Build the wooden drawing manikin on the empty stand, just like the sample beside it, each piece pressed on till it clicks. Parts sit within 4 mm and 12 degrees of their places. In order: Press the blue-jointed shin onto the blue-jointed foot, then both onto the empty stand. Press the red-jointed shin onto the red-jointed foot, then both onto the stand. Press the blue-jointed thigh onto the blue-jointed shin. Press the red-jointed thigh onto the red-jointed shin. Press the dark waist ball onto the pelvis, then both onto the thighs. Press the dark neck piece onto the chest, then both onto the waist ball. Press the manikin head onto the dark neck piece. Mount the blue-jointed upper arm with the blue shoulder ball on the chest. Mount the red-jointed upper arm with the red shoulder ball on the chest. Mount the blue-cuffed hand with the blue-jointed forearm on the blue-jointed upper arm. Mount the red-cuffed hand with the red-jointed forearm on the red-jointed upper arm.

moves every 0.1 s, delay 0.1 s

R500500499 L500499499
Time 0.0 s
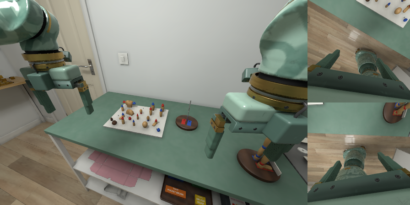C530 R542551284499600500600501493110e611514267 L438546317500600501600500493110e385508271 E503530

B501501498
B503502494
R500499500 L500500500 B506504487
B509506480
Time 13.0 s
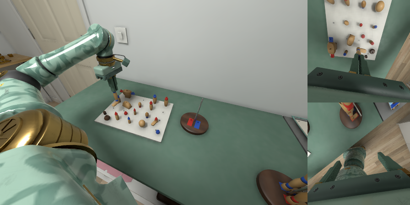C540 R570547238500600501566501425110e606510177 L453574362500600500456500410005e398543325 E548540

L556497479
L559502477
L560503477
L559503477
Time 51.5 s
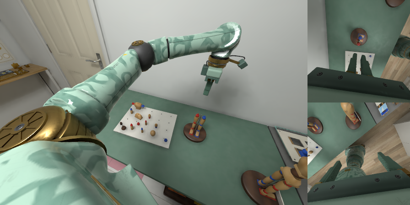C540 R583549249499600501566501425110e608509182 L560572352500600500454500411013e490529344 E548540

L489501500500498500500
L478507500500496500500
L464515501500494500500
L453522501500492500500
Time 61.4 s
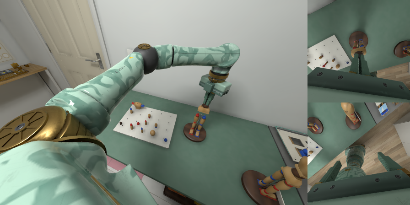C540 R582548248499600501566501425110e608508182 L565586350500600500553500415005e493531343 E548540

hold
hold
hold
L498507498
L496515497
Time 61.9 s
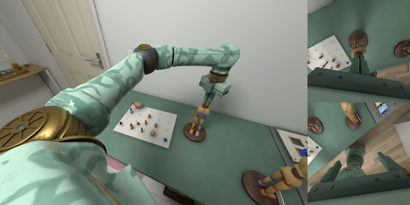C540 R582548248499600501566501425110e608508182 L565586350500600500553500415005e493531343 E548540

L497516499
L500511501
L500510501
L500511499
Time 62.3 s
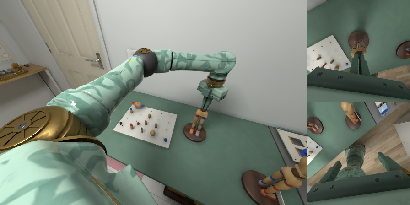C540 R582548248499600501566501425110e608508182 L564592349500600500553500415005e492534343 E548540

L499511499
L499513500
L499514500
L499513500
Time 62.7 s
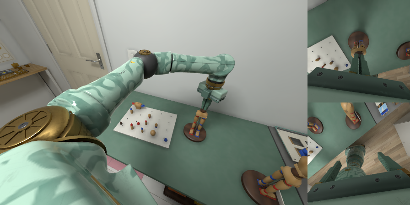C540 R582548249500600501566501425110e609508182 L565594350501600501553500415005e493536344 E548540

L499506500
L499499500
L499497500
hold
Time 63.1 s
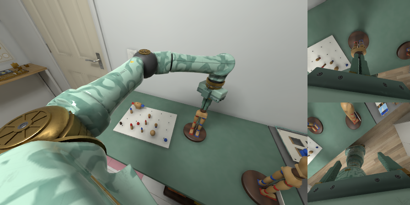C540 R582548248499600501566501425110e608508182 L564593349500600500553500415005e492535343 E548540

hold
hold
L499497499500500501510
L499497499500500500508
L499498499500500500500
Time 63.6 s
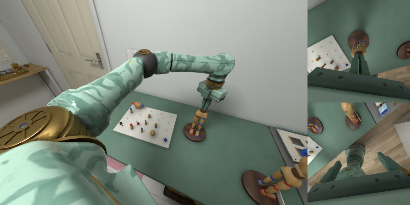C540 R582548248499600501566501425110e608508182 L564593349500600500553500415013e492535343 E548540

hold
L500499500
L500494500
L498488500
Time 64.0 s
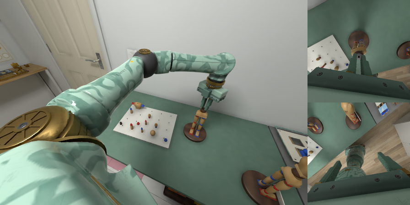C540 R582548248499600501566501425110e608508182 L564593349500600500553500415013e492535343 E548540

L490485501
L478486502
L462498504
L448512507
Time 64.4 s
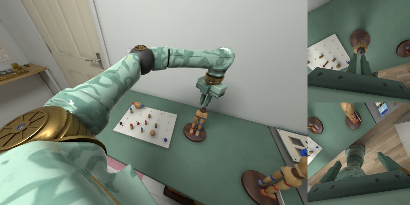C540 R582548248499600501566501425110e608508182 L560588350500600500553500415013e488532345 E548540

L440522507
L439523507
L439523507
L439522507500499501500
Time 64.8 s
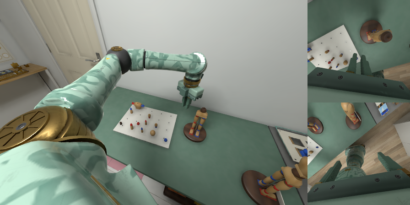C540 R582548248499600501566501425110e608508182 L538594353501600500553500415013e466535351 E548540

L439522507
L439522507
L439523507
L440523506
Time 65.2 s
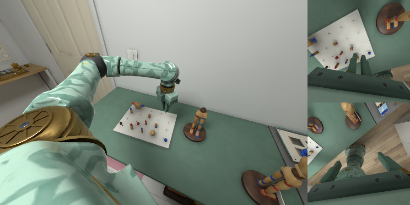C540 R582548248499600501566501425110e608508182 L516603356500600501553500415013e441540350 E548540

L439523507
L440521507
L440521507
L439522507
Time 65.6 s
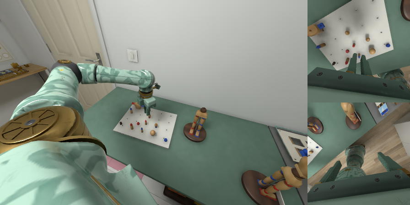C540 R582548248499600501566501425110e608508182 L488613360500600500553500415013e420543342 E548540

L439522507500499500500
L440522506
L442521506
L447520506e479498478
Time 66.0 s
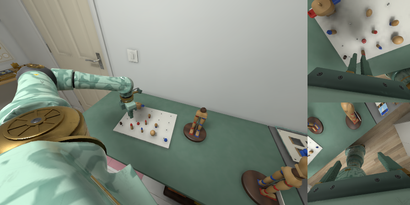C540 R582548248499600501566501425110e608508182 L466622363500600500554500416013e404542330 E548540

L459519505e486502485
L473517503
L488512502
L496508501
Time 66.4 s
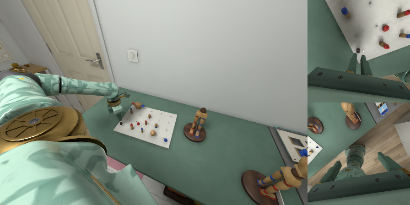C540 R582548249499600501566501425110e608509182 L447632366501600500554500416013e398543324 E548540

L501504501
hold
hold
hold
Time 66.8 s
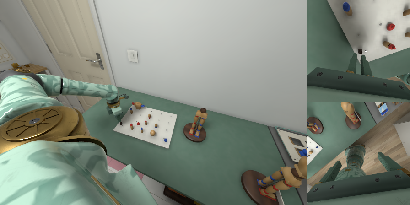C540 R582548249499600501566501425110e608509182 L446634366500600500554500416013e399543325 E548540

hold
hold
L501500500
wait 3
L503502500
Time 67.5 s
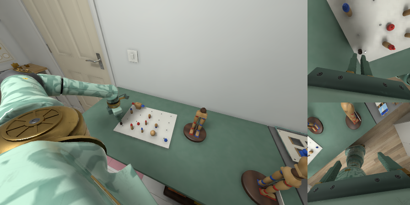C540 R582548249499600501566501425110e608509182 L446634366500600500554500416013e399543325 E548540

L506505500
L506506500
L503506499
L501508499
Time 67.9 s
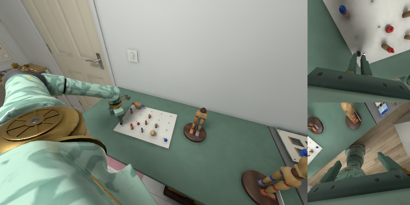C540 R582548249499600501566501425110e608509182 L448636366500600500554500416013e400543326 E548540

L499509499
L499508500
L500506500
hold
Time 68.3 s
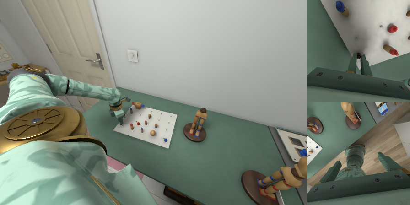C540 R582548249499600501566501425110e608509182 L448640366500600500554500416013e402544328 E548540

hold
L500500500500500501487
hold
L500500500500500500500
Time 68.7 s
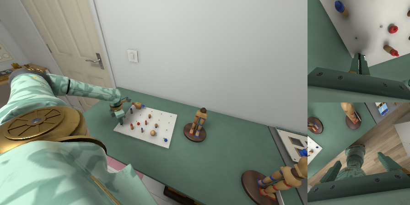C540 R582548249499600501566501425110e608509182 L448640366500600500554500416005e402544329 E548540

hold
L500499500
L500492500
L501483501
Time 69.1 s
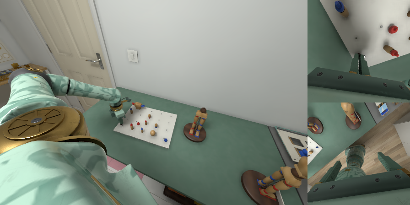C540 R582548249499600501566501425110e608509182 L448639366500600500554500416005e402544329 E548540

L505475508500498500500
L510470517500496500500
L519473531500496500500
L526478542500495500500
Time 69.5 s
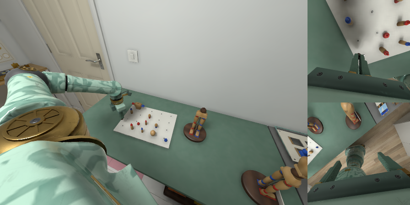C540 R582548249499600501566501425110e608509182 L451629371500600500557500418006e401543328 E548540

L530481548500495500500
L530481548501495500500
L528482546501496500500
L526484543501496500500
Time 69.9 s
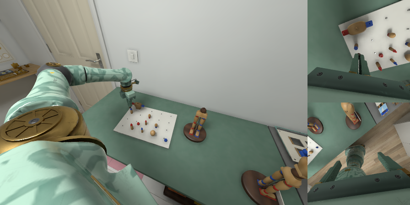C540 R582548249499600501566501425110e608509182 L463621390500600500563500422005e414544338 E548540

L521491535501496500500e537499520
L515499525501497500500
L507505514
L502509505
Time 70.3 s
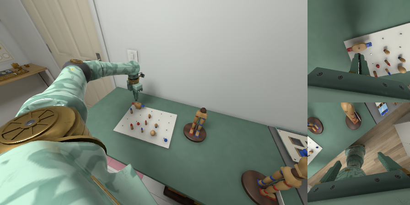C540 R582548249499600501566501425110e608509182 L471618402500600499566499425005e429544346 E548540

L500508501
L501506500
L501503500
L500502500
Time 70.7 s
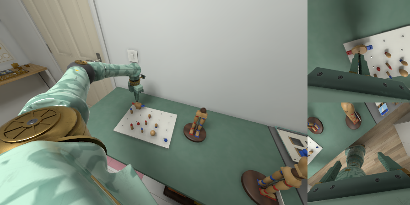C540 R582548249499600501566501425110e608509182 L472622404500600500566500425005e432545347 E548540

hold
hold
hold
L501503499
L502508499
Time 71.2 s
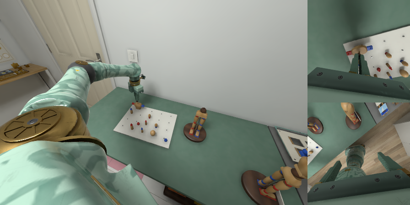C540 R582548249499600501566501425110e608509182 L472622404500600500566500425005e432545347 E548540

L502510500
L501509501
L501509501
L500511500
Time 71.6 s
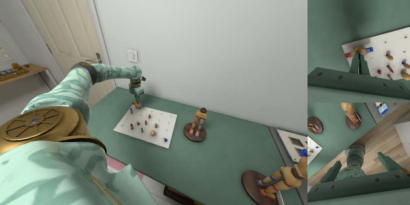C540 R582548249499600501566501425110e608509182 L473626404500600500566500425005e434547348 E548540

L499512499
L499513499
L499513499
L499511500
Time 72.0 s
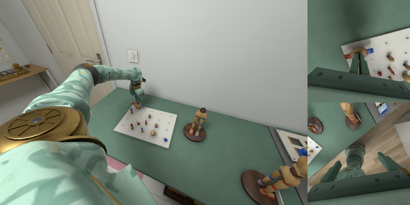C540 R582548249499600501566501425110e608509183 L473628405501600501566500425005e435548349 E548540

L499500500499500501500
L501486498
L511473493
L524467485500501500500
